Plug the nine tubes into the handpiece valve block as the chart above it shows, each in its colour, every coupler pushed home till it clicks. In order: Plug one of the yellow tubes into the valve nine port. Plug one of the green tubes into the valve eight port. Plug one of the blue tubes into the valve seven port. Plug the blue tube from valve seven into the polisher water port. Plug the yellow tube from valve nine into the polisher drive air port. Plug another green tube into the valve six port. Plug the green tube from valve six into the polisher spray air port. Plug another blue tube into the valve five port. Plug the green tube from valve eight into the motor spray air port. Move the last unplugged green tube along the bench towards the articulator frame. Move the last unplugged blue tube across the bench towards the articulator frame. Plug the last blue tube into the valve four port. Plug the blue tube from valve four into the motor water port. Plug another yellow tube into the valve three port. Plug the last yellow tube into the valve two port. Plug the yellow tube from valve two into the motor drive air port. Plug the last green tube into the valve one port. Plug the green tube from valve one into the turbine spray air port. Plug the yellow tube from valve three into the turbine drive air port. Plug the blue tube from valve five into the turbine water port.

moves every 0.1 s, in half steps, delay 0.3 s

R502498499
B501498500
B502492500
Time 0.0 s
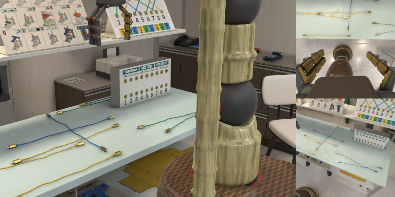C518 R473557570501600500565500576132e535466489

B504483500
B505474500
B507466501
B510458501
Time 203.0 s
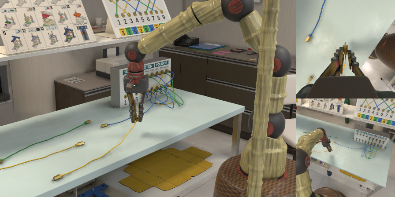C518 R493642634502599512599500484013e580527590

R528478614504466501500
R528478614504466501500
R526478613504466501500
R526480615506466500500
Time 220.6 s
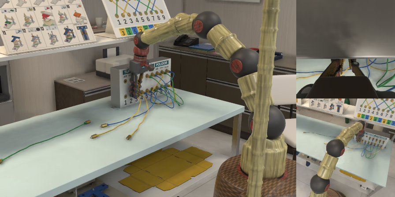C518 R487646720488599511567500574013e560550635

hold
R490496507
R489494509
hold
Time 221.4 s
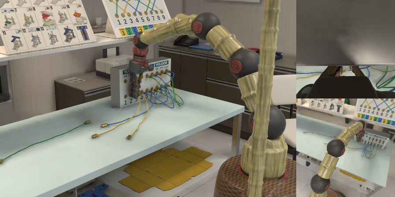C518 R486647720488599511567500574013e559551636

hold
hold
R503494497500500500510
hold
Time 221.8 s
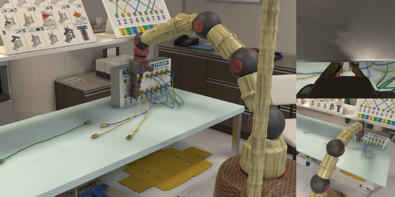C518 R486647720487598512567500574013e561549634

hold
hold
hold
R501498498
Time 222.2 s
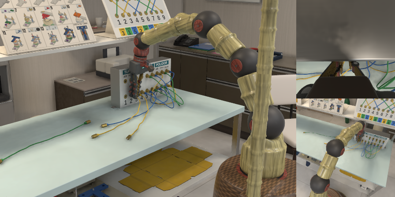C518 R487647720487598512567500574016e561549634

hold
R503490497
R506482493
R511466484
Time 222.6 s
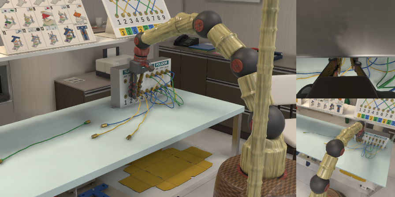C518 R487647720487598512567500574023e561549634

R514454473500496500521
R510444457500488500500
R500444440500480500500
R484450423499472498500
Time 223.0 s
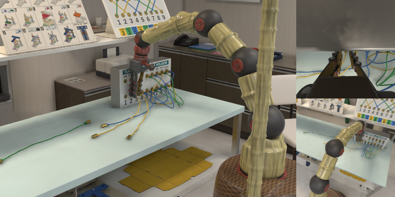C518 R487644719487598512567500574023e562547632

R470456413499464498500
R461462410499460498500
R461468410499458498500
R463484411497458497500
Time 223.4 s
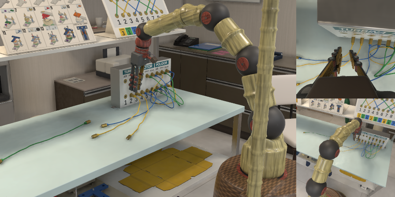C518 R486632705485598510554499584033e566539622

R463500411497458497500
R463520411499460498500
R465534411499460498500
R464540413499458498500
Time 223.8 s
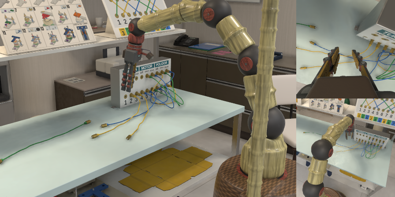C518 R479627689485599506531499595044e566536616

R464540415498458499500
R464540413500460500500
R465538411500460500500
R465532411501460498500
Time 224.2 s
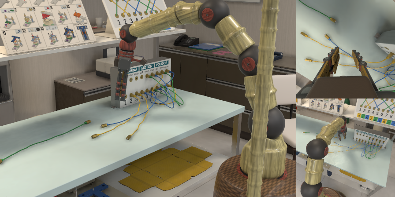C518 R470635668487599501498499600044e562537610

R463528411499458498500
R461520408499458498500
R462514406498460499500
R464512407500460500500
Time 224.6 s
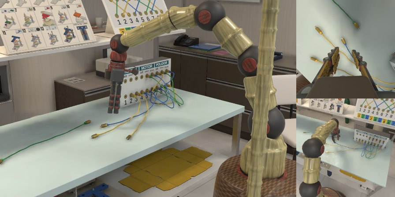C518 R463642653488599498473499596044e558538606

R466514414500460500500
R473518432501462498500
R482522453500466500500
R490520476500476500500
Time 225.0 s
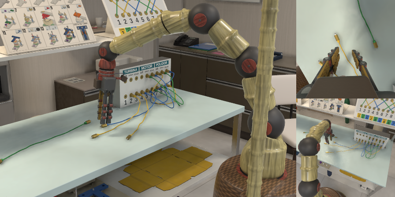C518 R454647631491599495443499582044e551541599

R498514491500484500500
R502504499
hold
R502496501499500502500
